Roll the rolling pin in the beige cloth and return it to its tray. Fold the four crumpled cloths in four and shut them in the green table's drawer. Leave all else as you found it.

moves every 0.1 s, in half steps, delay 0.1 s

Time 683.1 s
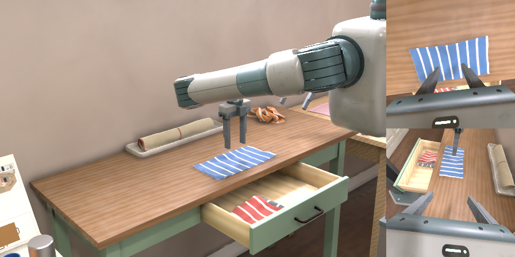C520 R599649724449575458437500577110e701576705 L532670669500600499578501563070e493592594

hold
hold
hold
hold
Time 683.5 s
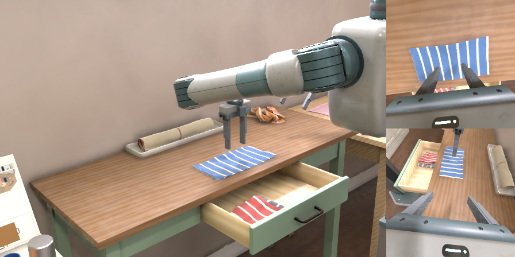C520 R599649724449575458437500577110e701576705 L532670668500600499578501563070e493592594

hold
R499498496
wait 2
L499508496
L499520496
L499538496502500499500
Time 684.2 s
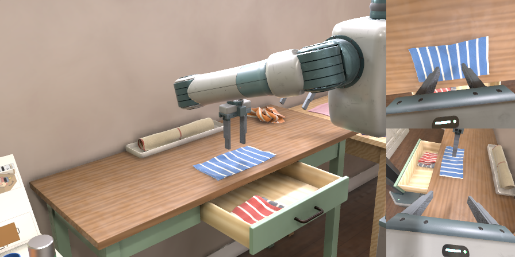C520 R599649724449575458437500577110e701576705 L532670668500600499578501563070e493592594

L501550496
L501558496
L501560496
L499552498501500497500
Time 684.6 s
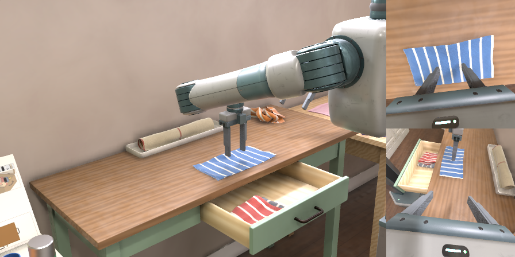C520 R599649724449575458437500577110e701576705 L532678668500600500578500563070e494596593

L501542496
L499524496
hold
hold
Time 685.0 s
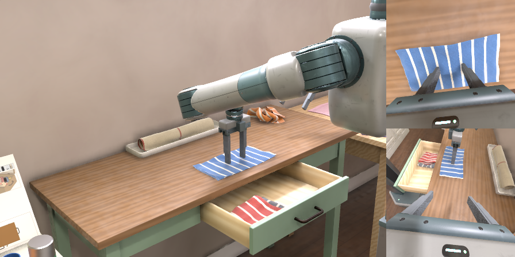C520 R599649724449575458437500577110e701576705 L532685668501600500578499563070e496601592

hold
L501498497
hold
L501500497
L501502497
L499504498
L499506498
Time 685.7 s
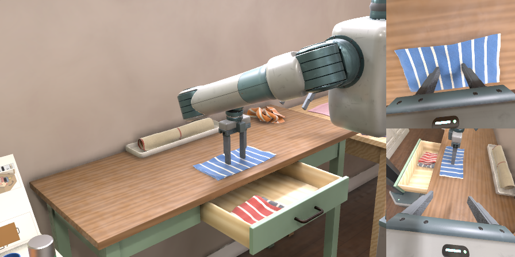C520 R599649724449575458437500577110e701576705 L532686668501600500578499563070e496601592

L499506496
L501506496
L499506496
L499508498
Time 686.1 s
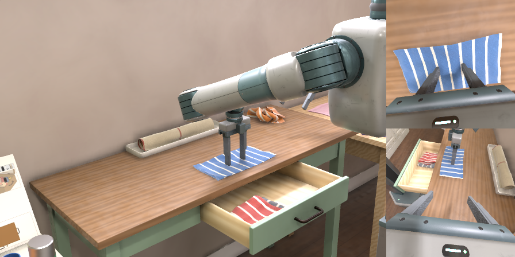C520 R599649724449575458437500577110e701576705 L532687668501600500578499563070e496602592

L499508498500500500492
L499506496
hold
L501504496
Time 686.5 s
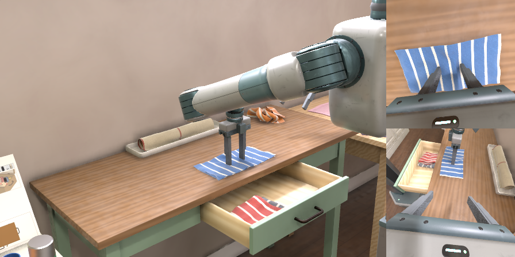C520 R599649724449575458437500577110e701576705 L532687668500600500578500563062e496602592

L501504496500500500492
hold
hold
hold
L499504498502500499492
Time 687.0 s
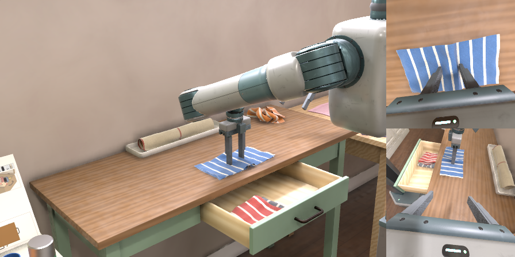C520 R599649724449575458437500577110e701576705 L532687668500600500578500563054e496602592

hold
L499504496
hold
L499504496500500500492
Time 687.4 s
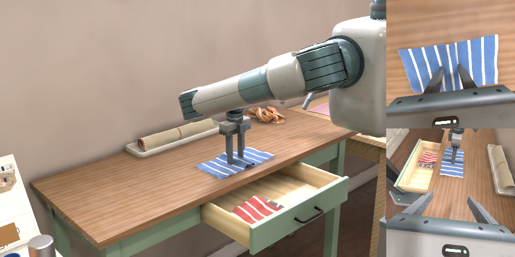C520 R599649724449575458437500577110e701576705 L532687668500600500578500563046e496602592

hold
hold
hold
L501504497500500500492
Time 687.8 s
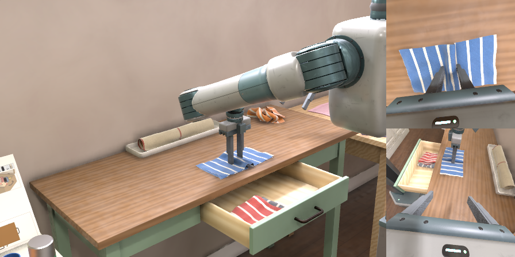C520 R599649724449575458437500577110e701576705 L532687668500600500578500563039e496602592

hold
hold
hold
L499504496502500499492
hold
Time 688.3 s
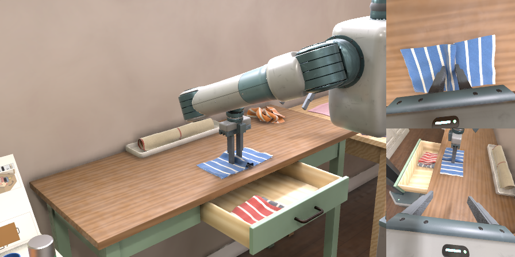C520 R599649724449575458437500577110e701576705 L532687668500600500578500563031e496602592

L499504496
hold
L499506496500500500492
hold
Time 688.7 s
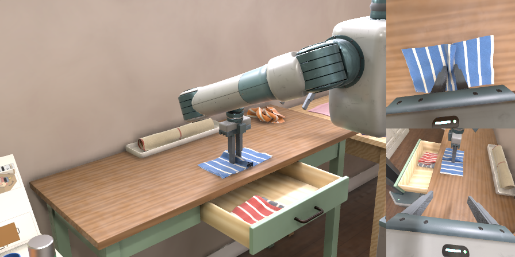C520 R599649724449575458437500577110e701576705 L532687668500600501578499563023e496602592

hold
L501504496
L501504496500500500493
hold
hold
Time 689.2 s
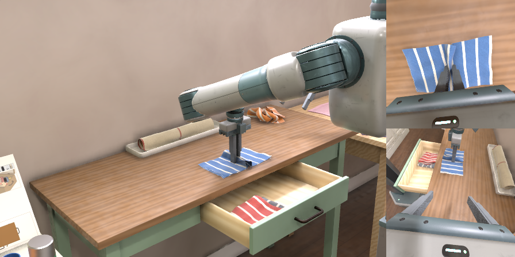C520 R599649724449575458437500577110e701576705 L532687668500600501578499563011e496602592

hold
L499506496500500500494
L499504496499500498494
hold
hold
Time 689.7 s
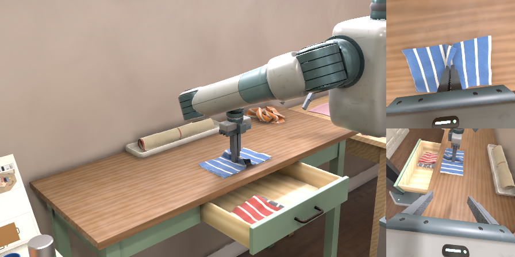C520 R599649724449575458437500577110e701576705 L532687668500600501578499563004e496602592

L498506494
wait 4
L498504494
hold
hold
L499506496
hold
hold
L498504494
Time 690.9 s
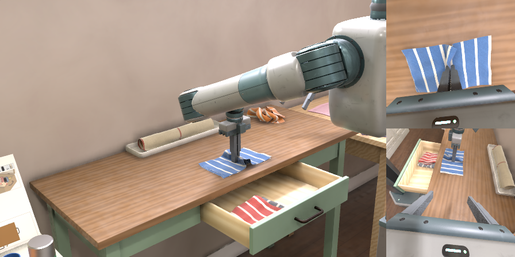C520 R599649724449575458437500577110e701576705 L532687668501600501578499563004e496602592

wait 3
L498506494
hold
hold
L499504496
hold
hold
L498506494
hold
hold
L498504494
hold
hold
L499506496
hold
hold
L498504494
hold
